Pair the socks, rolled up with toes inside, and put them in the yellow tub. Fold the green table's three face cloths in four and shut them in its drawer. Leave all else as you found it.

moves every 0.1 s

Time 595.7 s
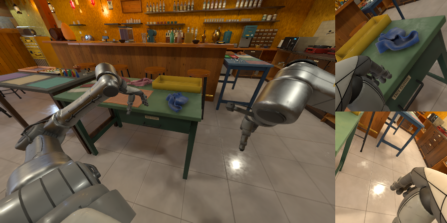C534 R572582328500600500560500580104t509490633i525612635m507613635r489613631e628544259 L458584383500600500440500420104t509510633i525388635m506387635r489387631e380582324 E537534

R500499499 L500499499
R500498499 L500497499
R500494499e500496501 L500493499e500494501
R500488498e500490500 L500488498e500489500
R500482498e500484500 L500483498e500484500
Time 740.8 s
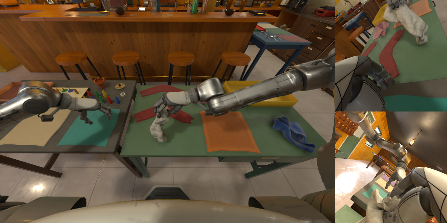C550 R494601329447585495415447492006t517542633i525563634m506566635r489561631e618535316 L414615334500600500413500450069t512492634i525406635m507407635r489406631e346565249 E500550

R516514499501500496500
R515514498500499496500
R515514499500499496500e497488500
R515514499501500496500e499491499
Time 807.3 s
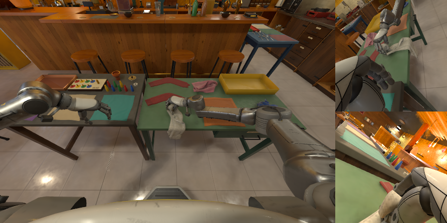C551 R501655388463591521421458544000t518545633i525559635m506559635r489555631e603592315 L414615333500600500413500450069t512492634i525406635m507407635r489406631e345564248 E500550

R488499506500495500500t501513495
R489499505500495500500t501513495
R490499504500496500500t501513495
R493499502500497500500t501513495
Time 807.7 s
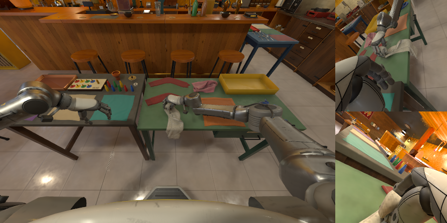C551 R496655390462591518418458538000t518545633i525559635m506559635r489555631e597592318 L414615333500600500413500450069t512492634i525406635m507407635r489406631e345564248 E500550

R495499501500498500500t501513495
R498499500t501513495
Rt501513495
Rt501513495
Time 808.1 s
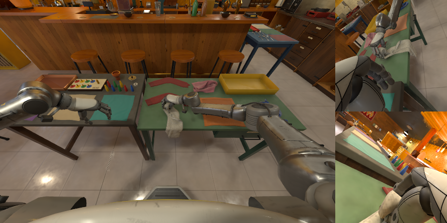C551 R495655390462591517417458537000t518545633i525559635m506559635r489555631e595592319 L414615333500600500413500450069t512492634i525406635m507407635r489406631e345564248 E500550

Rt501513495
Rt501513495
Rt501513495
Rt501513495
Rt501513495
Rt501513495
Rt501513495
R498500500500498499500t501513495
R495500502499497498500t501513495
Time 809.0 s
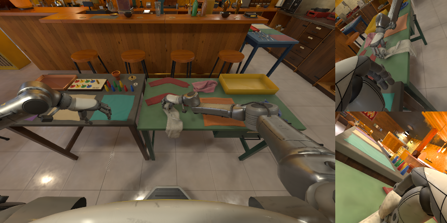C551 R494655391462591516416459535000t518545633i525559635m506559635r489555631e594591319 L414615333500600500413500450069t512492634i525406635m507407635r489406631e345564248 E500550

R491501503499496496500t501513495
R488502504498495494500t501513495
R486503504497493491500t501513495
R485502506497491489500t501513495e463481519
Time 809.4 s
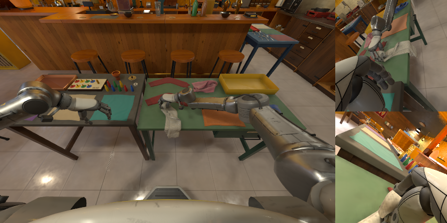C551 R489657392471595510410469529000t518545633i525559635m506559635r489555631e586585325 L414615333500600500413500450069t512492634i525406635m507407635r489406631e345564248 E500550

R487501505497491489500t501513495e462483517
R490501503497491489500t501513495m500496498
R494499501497493491500t501510496i499492497m500497498r500501500
R497498500498495493500t500503500i500497499m500500499r500504500
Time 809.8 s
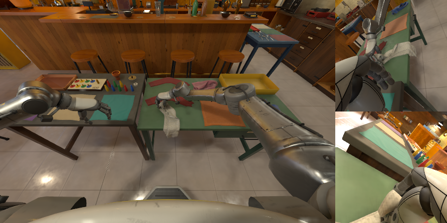C551 R486658394483599503404483520000t518544633i525559635m507559635r489555631e573578331 L414615333500600500413500450069t512492634i525406635m507407635r489406631e346564247 E500550

R499498499499497495500t499494501i500504500m500504500r500509500
R500498499500497495500t499495501i500502500m500502500r500506500
R500498499500497496500t498491501i500506500m500505501r500507500
R500497499499498496500t499497500i500502500m500502500r500502500
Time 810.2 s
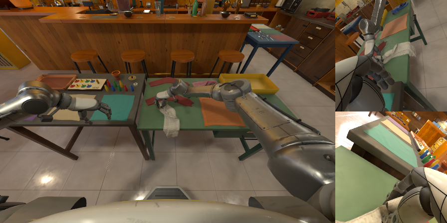C551 R485657394489599502402489516010t516537634i525564635m507564635r489564631e568575332 L414615333500600500413500450069t512492634i525406635m507407635r489406631e346564248 E500550

R500499499499498496500t499496500i500504500m500504500r500505500
R499498499499497495500t500499500i500501500m500501500r500501500
R495498498500497495500t499496500i500504500m500504500r500504500
R491498498500497495500t500499500i500501500m500501500r500501500
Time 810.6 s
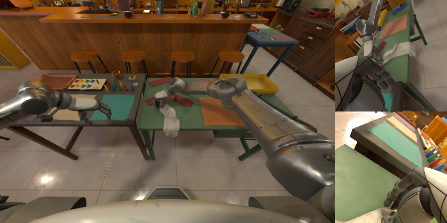C551 R484657394496600501401496512017t516534634i525567635m507567635r489567631e563573333 L414615333500600500413500450069t512492634i525406635m507407635r489406631e346564248 E500550

R487499498500496494500t499496500i500504500m500504500r500505500
R483498497499496494500t500499500i500501500m500501500r500502500
R482498497499497495500t499496500i500504500m500504500r500504500
R482497498500498496500t499494500i500506500m500506500r500505500
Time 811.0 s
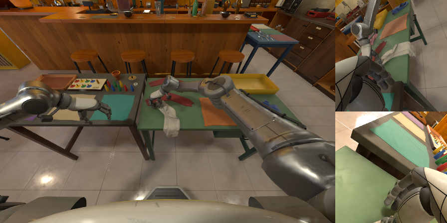C551 R478657393504600500400504507023t515531634i525570635m507570635r489571631e552572333 L414615333500600500413500450069t512492634i525406635m507407635r489406631e346564248 E500550

R483497498500498497500
R482497497
R482496497501499499500
R483496497501499499500
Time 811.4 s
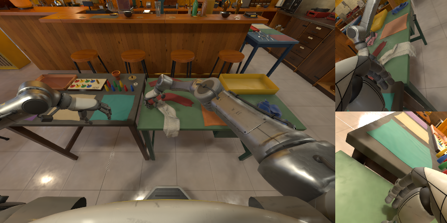C551 R470656393507600500400507505032t515527634i525575635m507575635r489575631e543574332 L414615333500600500413500450069t512492634i525406635m507407635r489406631e346564248 E500550

R485495498500498499500
R487495497
R492494497
R497494497501501500500t500499500i500501500m500501500r500501500
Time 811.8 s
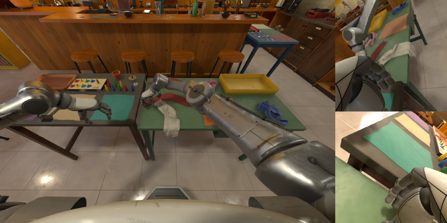C551 R465654393507600500400507504032t515527634i525575635m507575635r489575631e535576329 L414615333500600500413500450069t512492634i525406635m507407635r489406631e346564248 E500550

R502493496501503500500
R503491495501505501500r500501500
R503489494500506502500t500499500i500501500m500501500r500501500
R503488493500506503500t500499500r500501500
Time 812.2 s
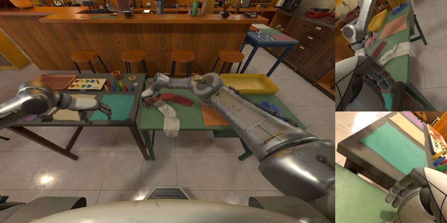C551 R465651392506600500401506511034t514526634i525576635m507576635r489576631e541569333 L414615333500600500413500450069t512492634i525406635m507407635r489406631e346564248 E500550

R504486492500506503500t500499500i500501500m500501500r500501500
R505484491500506503500t500499500i500501500m500501500r500501500
R506483491500505503500t500498500i500501500m500501500r500502500
R508483491500505502500r500501500
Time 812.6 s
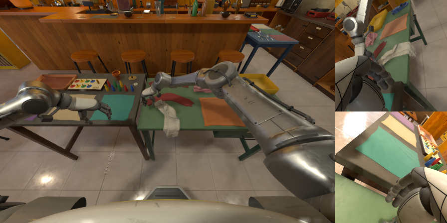C551 R467645389502600500402502519037t514524634i525577635m507577635r489578631e550560336 L414615333500600500413500450069t512492634i525406635m507407635r489406631e346564248 E500550

R508484491500505502500i500501500m500501500r500501500
R508485492500504502500
R508488493500503502500
R507491495500503501500
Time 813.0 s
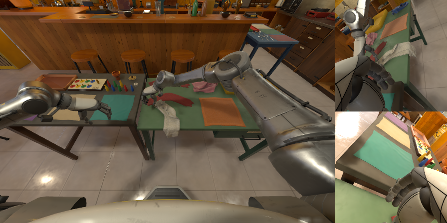C551 R469640386500600500403500524038t514524634i525578635m507578635r489579631e557553337 L414615333500600500413500450069t512492634i525406635m507407635r489406631e346564248 E500550

R504495496
hold
R501499499
hold
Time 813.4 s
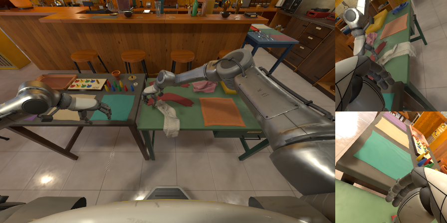C551 R470639386500600500403500525038t514524634i525578635m507578635r489579631e558551337 L414615333500600500413500450069t512492634i525406635m507407635r489406631e346564248 E500550

Rt500499500i500501500m500501500r500501500
R504499496500502500500
R508499493500504500500t500499500
R512498488500507500500t500498500i500502500m500502500r500502500
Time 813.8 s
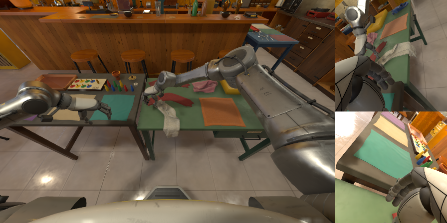C551 R472639384500600500404500529040t514523634i525579635m507579635r489580631e560549337 L414615333500600500413500450069t512492634i525406635m507407635r489406631e346564248 E500550

R516499484500509500500t500499500i500501500m500501500r500501500
R520499482500511500500t499496500i500503500m500503500r500503500
R522500479499513499500t500499500i500501500m500501500r500501500
R522500478499515499500t499496500i500504500m500504500r500504500
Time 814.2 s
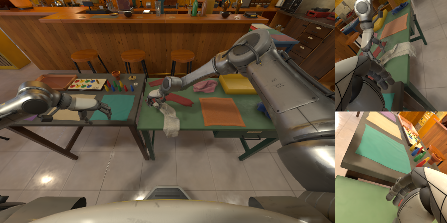C551 R479640377500600500411500545045t514520634i525581635m507582635r489582631e564538336 L414615333500600500413500450069t512492634i525406635m507407635r489406631e345564248 E500550

R522500478499515499500t500499500i500501500m500501500r500501500
R521500479499515500500t499496500i500504500m500504500r500504500
R521500480499515499500t500499500i500501500m500501500r500501500
R521501480499515499500t499496500i500504500m500504500r500504500e488477495
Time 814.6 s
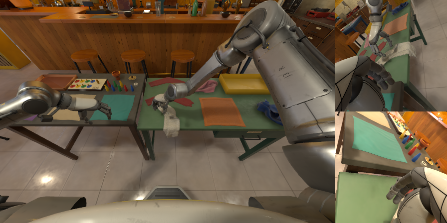C551 R488640368500600499423501564051t513517634i525585635m507585635r489585631e560524334 L414615333500600500413500450069t512492634i525406635m507407635r489406631e346564248 E500550

R520501481500515499500t500499500i499500500m499500500r500501500e492483496
R520502482500515499500t499496500i500503500m500503500r500504500e494488497
R519503483499515499500t500499500i500501500m500501500r500501500e494490497
R517503483499515499500t499496500i500504500m500504500r500504500e497495498
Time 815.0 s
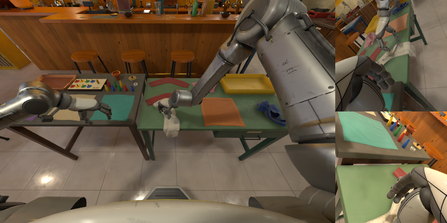C551 R496641362501600497439502579057t513514634i525587635m507587635r488588631e558518333 L414615333500600500413500450069t512492634i525406635m507407635r489406631e346564248 E500550

R516503483499515499500t499494500i500506500m500506500r500506500e500498499
R517505484499514499500e502503501
R516509485499514499500e504509503
R515516486499515499500e509520506
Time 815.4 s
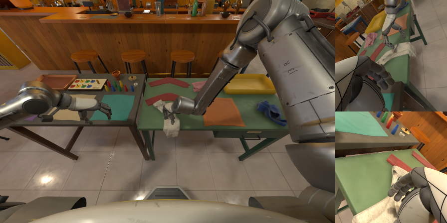C551 R502644355501600496457504590068t512509634i525593635m507593635r488594631e560518333 L414615333500600500413500450069t512492634i525406635m507407635r489406631e346565248 E500550

R513523487499515499500e511531507
R511525488499513499500e513535507
R510523489499511499500e514533506
R508518492499509499500e511528504
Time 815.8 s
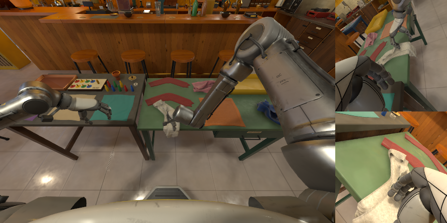C551 R506655351501600493474507596068t512509634i525593635m507593635r488594631e566531335 L414616333500600500413500450069t512492634i525406635m507407635r489406631e346565248 E500550

R506514494500507500500e507524502
R503508496500504500500e504514501
hold
hold
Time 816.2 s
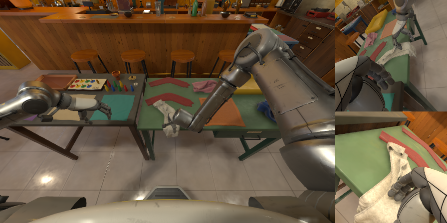C551 R507657350501600493479507597068t512509634i525593635m507593635r488594631e568537336 L414615333500600500413500450069t512492634i525406635m507407635r489406631e346564248 E500550

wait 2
R501500500
hold
R501500499
hold
R501500499
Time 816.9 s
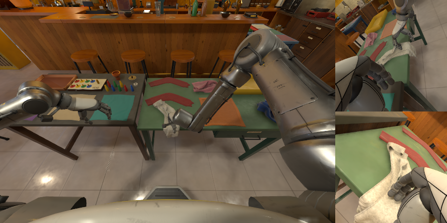C551 R507657350501600493479507597068t512509634i525593635m507593635r488594631e568537336 L414615333500600500413500450069t512492634i525406635m507407635r489406631e346564248 E500550

R501500499
hold
R501500499
hold
R501500500
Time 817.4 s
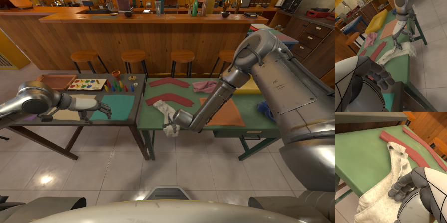C551 R507658350501600493479507597068t512509634i525593635m507593635r488594631e568538336 L414615333500600500413500450069t512492634i525406635m507407635r489406631e346564248 E500550

R501500503
R501500505
R501500507
R501500507
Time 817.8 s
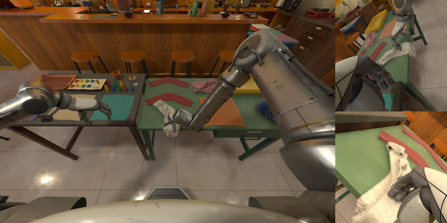C551 R507658352501600493479507597068t512509634i525593635m507593635r488594631e568538336 L414615333500600500413500450069t512492634i525406635m507407635r489406631e346564248 E500550

R501500507
R500500506
R500500506
R501500507
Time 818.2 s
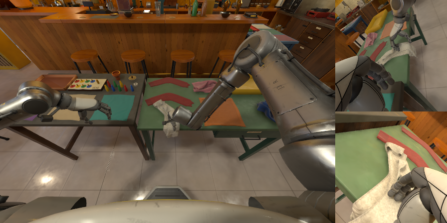C551 R507659355501600493479507597068t512509634i525593635m507593635r488594631e569538336 L414615333500600500413500450069t512492634i525406635m507407635r489406631e346564248 E500550

R501501507
R501501505
hold
R501499500
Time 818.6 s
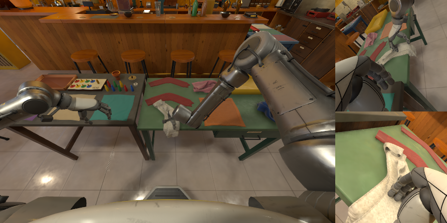C551 R507659358501600493479507597068t512509634i525593635m507593635r488594631e569539336 L414615333500600500413500450069t512492634i525406635m507407635r489406631e346564248 E500550

hold
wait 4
R501501499
R501502499e504508500
R501502499e507510500
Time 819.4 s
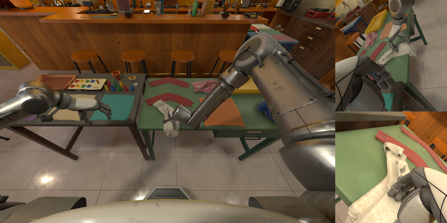C551 R507660358501600493479507597068t512509634i525593635m507593635r488594631e570540336 L414615333500600500413500450069t512492634i525406635m507407635r489406631e346564248 E500550

R501502500e507510500
R501502503i500501500m500501500e506510499
R501502505e507509500
R501501507e505509499
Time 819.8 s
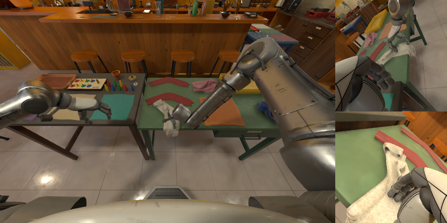C551 R507660360501600494479507597068t512508634i525592635m507592635r488594631e573544336 L414615333500600500413500450069t512492634i525406635m507407635r489406631e346565248 E500550

R501501508i500503500m500503501e506506500
R501502507m500502501e506507500
R502501507i500503500m500504501e506507500
R501501507e505507500
